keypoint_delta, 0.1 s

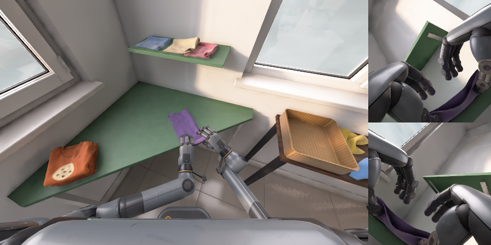R 93 576 374, -60 47 65, -33 -88 35, 44, tips 17 14 124, 26 75 125, 6 74 125, -15 74 121. L 20 576 341, -5 47 88, -6 88 -47, 38, tips 17 -18 123, 26 -71 124, 6 -74 124, -15 -75 121. Base. Head 0 50. Camera 1398, 0 77 64, 100 0 0

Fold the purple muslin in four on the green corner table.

R501504498497492504503507498t500505500i499495500m500494500r500495500 L500503499501493503500506496t500496500i500504500m500505500r500505500 B500500500
